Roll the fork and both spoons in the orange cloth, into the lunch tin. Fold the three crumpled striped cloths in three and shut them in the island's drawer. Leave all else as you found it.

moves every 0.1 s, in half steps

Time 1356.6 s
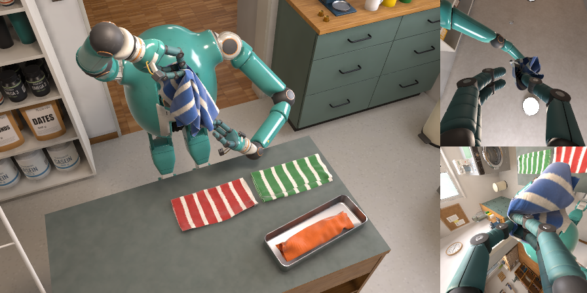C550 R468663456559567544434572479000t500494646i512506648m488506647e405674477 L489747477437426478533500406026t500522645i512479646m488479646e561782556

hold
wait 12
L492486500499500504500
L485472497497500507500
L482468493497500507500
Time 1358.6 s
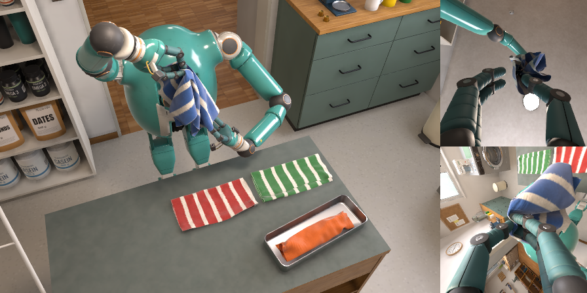C550 R468663456559567544434572479000t500494646i512506648m488506647e405674477 L484736475443420480533500406026t500522645i512479646m488479646e556784552

L483468495498500509500
L485468495497500507500
L487470494497500507500
L491482498
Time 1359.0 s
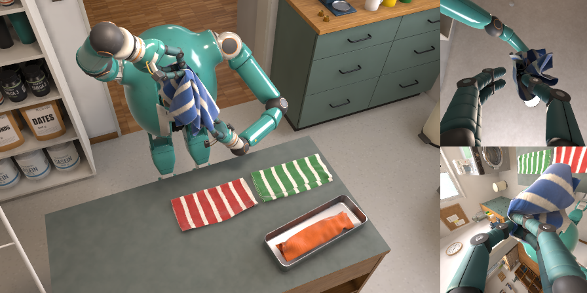C550 R468663456559567544434572479000t500494646i512506648m488506647e405674477 L481729474448417482533500406026t500522645i512479646m488479646e552786547

L496494499
hold
hold
hold
L493490497
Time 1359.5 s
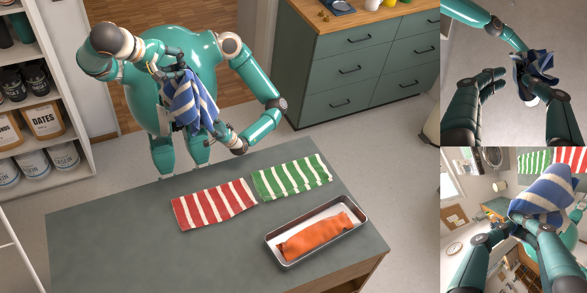C550 R468663456559567544434572479000t500494646i512506648m488506647e405674477 L481729474448417481533500406026t500522645i512479646m488479646e552786547

L487478496e501492485
L485474495
L485476495
L485474495500500498500
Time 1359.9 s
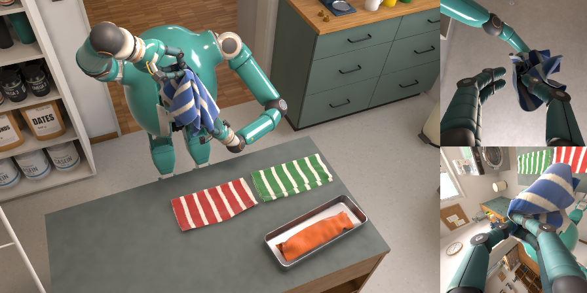C550 R468663456559567544434572479000t500494646i512506648m488506647e405674476 L477723473448417482533500406026t500522645i512479646m488479646e551785544

L485478495
L491486498
hold
hold
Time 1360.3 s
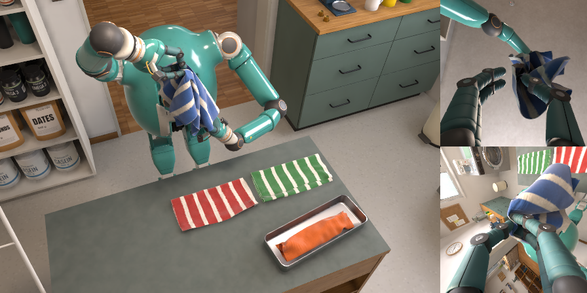C550 R468663456559567544434572479000t500494646i512506648m488506647e405674476 L476721472447417481533500406026t500522645i512479646m488479646e551784542

hold
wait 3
Lt500495500i500505500m500504500
hold
Lt500495500
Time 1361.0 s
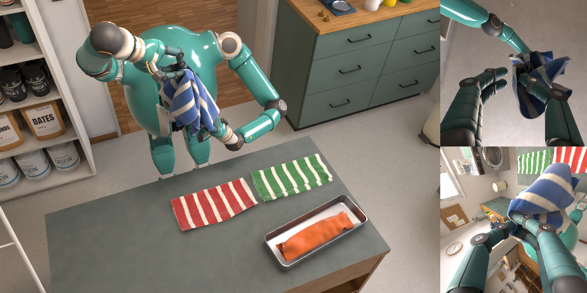C550 R468663456559567544434572479000t500494646i512506648m488506647e405674476 L476721473447417481533500406019t500518645i512483646m488482646e551784542

Lt500495500i500505500m500504500
Lt500495500i500505500m500504500
Lt500495500i500505500m500504500
Lt500495500i500505500m500504500
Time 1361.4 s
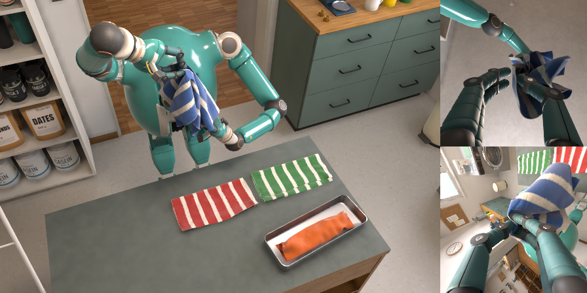C550 R468663456559567544434572479000t500494646i512506648m488506647e405674476 L476721473447417481533500406008t500512645i512488647m488486646e551784542

Lt500495500i500505500m500504500
Lt500495500i500505500m500504500
Lt500495500i500505500m500504500
Lt500495500i500505500m500504500
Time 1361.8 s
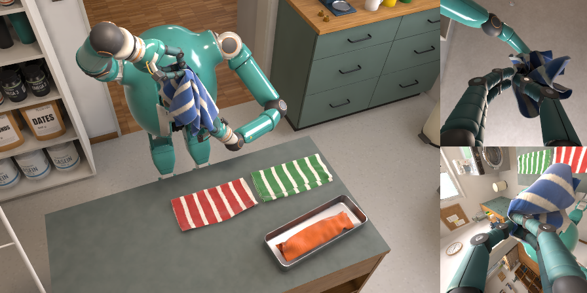C550 R468663456559567544434572479000t500494646i512506648m488506647e405674476 L476721473447417481533500406000t500507646i512493647m488490646e551784542

Lt500495500i500505500m500504500
Lt500495500i500506500m500504501
Li500507499m500505500
Lt500498499m500506500
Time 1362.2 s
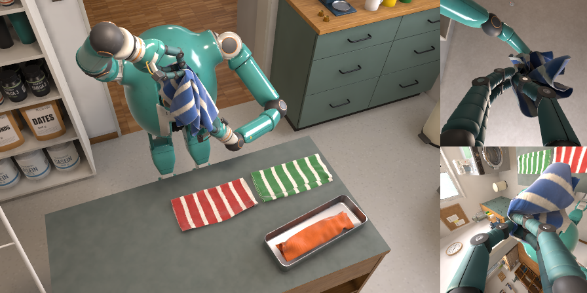C550 R468663456559567544434572479000t500494646i512506648m488506647e405674476 L476721473447417481533500406000t500506647i512494649m488492648e551784542

Li500505498m500508499
Lt500490495i500509496m500507497
Lt500479490i500516492m500513493
Lt500471483i500523487m500519488
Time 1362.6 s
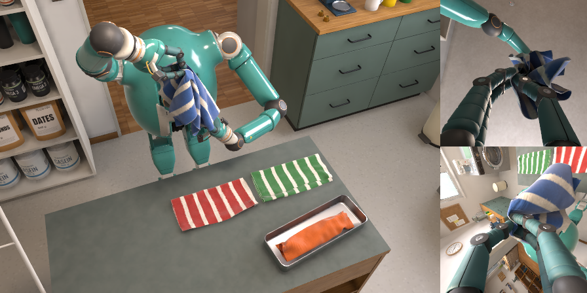C550 R468663456559567544434572479000t500494646i512506648m488506647e405674476 L476721473447417481533500406000t500505647i512497648m488494647e551784542

Lt500470482i500523487m500521488
Lt500472482
hold
hold
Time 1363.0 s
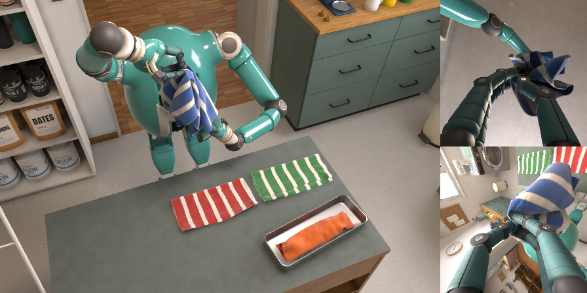C550 R468663456559567544434572479000t500494646i512506648m488506647e405674476 L476721473447417481533500406000t500503646i512498647m488494647e551784542

hold
hold
hold
hold
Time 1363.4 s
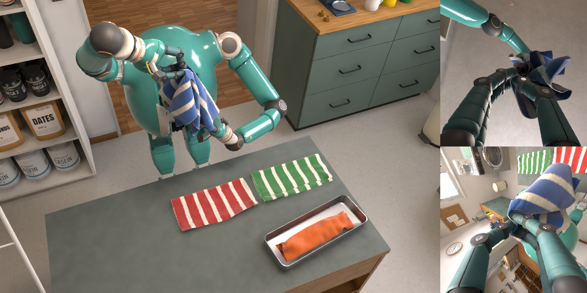C550 R468663456559567544434572479000t500494646i512506648m488506647e405674476 L476721473447417481533500406000t500503646i512498647m488494647e551784542

hold
hold
hold
hold
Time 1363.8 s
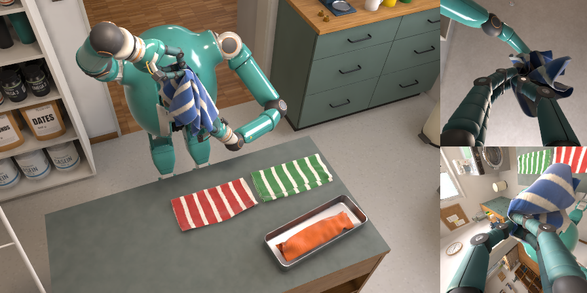C550 R468663456559567544434572479000t500494646i512506648m488506647e405674476 L476721473447417481533500406000t500503646i512498647m488494647e551784542

hold
hold
hold
R491508496500504500500e468500494 L508496500504500487500
R482516491500508502500e444504486 L519490502507498472500
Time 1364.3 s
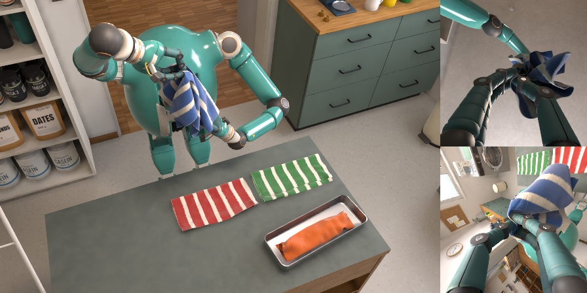C550 R467663455560568543433572480000t500494646i512506648m488506647e402674476 L477720473442421480533499406000t500503646i512498647m488495647e553782543

R478518492500508502500 L523484504508498468500
R481524487500510502500 L523490502508498468500
R482516491500510502500 L523482502506500466500
R480518494500510502500 L521482502508500466500
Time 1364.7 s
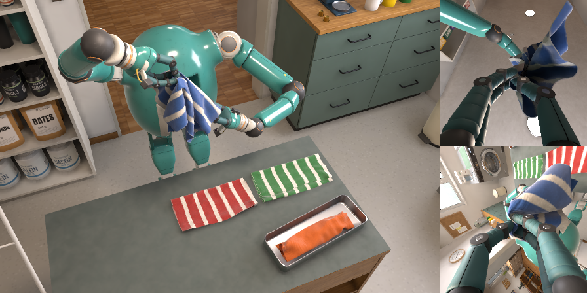C550 R463668453562568539431571485000t500494646i512506648m488506647e390676473 L481717473424439475534496406000t500503646i512498647m488495647e567765547

R482522493500508502500 L518484501508500468500
R482522493498508502500 L518482501508500468500
R484522493498510502500 L518480499508498468500
R487522494500510502500 L518478499508498468500
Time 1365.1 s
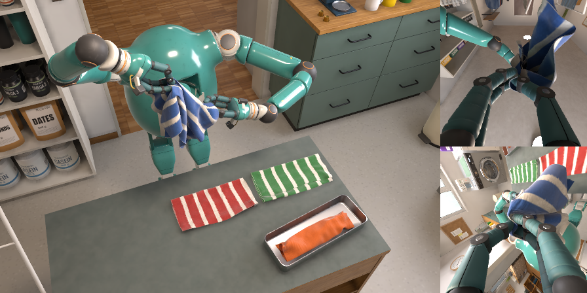C550 R460673451563570534429570490000t500494646i512506648m488506647e381679472 L485714473412461471534494406000t500503646i512498647m488495647e576745552

R487522496500508502500 L516476499506498466500
R487524498500508502500 L516474499504496467500
R487524496501510504500 L516472497502494467500
R487526496501510504500 L516470497504494467500
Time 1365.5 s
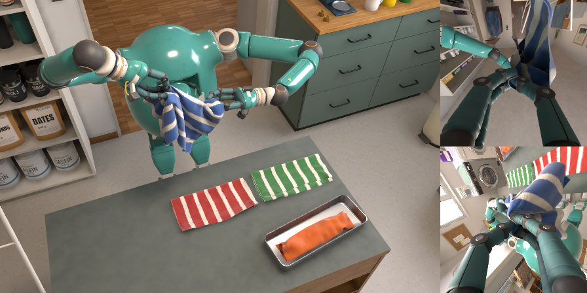C550 R457678450564571530427568495000t500494646i512506648m488506647e374681472 L488708473407485467534488407000t500503646i512498647m488495647e579725556

R487526498501508504500 L516468497504496467500
R487526496503508504500 L513468495504496467500
R489526496502508502500 L513466493504494467500
R491528498501508504500 L513466495504494467500
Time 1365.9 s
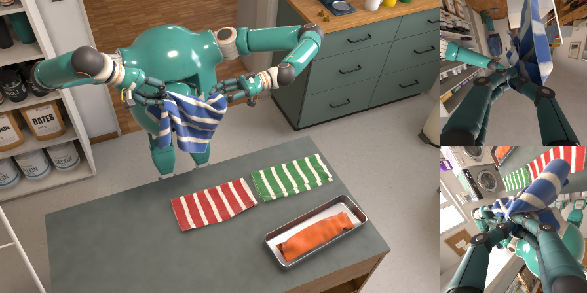C550 R455684450564572527425567501000t500494646i512506648m488506647e368684472 L491702471407510464534483408000t500502645i512498647m488494647e577709560

R491528498501510504500 L511466496504496467500
R494528499501510504500 L511466494504496469500
R496528499501508504500 L507466495504494467500
R498526500500508502500e479502508 L505468495502494467500
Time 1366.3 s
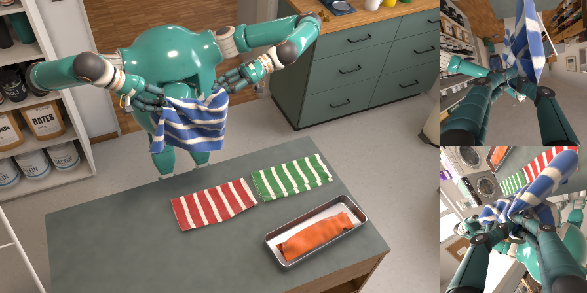C550 R454691449564574523424564506000t500494646i512506648m488506647e364686472 L493695470414533461533477408000t500502645i512498647m488494647e573697560

R498526502502508502500 L505468495502492467500
R501524504505508503500 L505468495502490469500
R504526501505510503500 L505468495502490467500e471448497
R507526503504510501500 L505470493502488467500e467446496
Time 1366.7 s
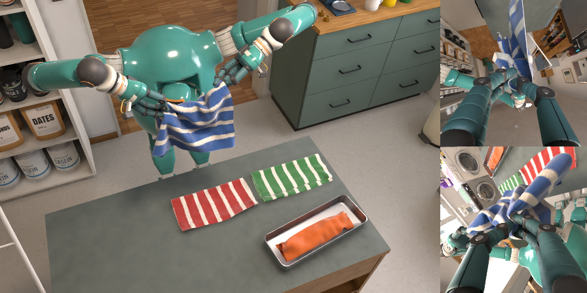C550 R454696450564574520423563514000t500494646i512506648m488506647e360687473 L495689469427553456533470410000t500502645i512498647m488494647e567686559

R507526505504508501500 L503470493502488469500
R507522507502508502500 L501468496502490469500
R511528506505508503500 L503474495502488467500
R513526506505508503500 L503470493502488467500
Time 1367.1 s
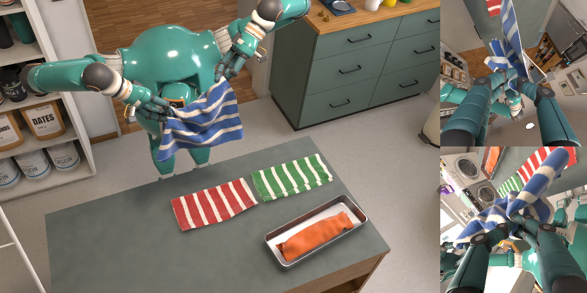C550 R456702451564574519423561520000t500494646i512506648m488506647e358688473 L496683468446569451533464413000t500502645i512498647m488494647e560676557

R516526507505508503500 L501468494502488467500
R518526509504508501500 L501470494502490467500
R518526511504508501500 L501470494502490469500
R518524511502508502500 L499474494501490471500
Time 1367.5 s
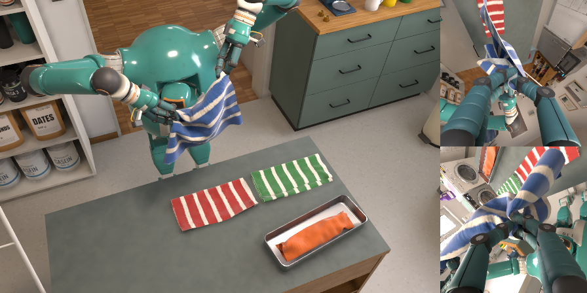C550 R460708453564575517424559527000t500494646i512506648m488506647e358689473 L497676466467580449530458414000t500502645i512498647m488494648e550667553

R511514506502506502500 L497484496501492482500
hold
L502500500
hold
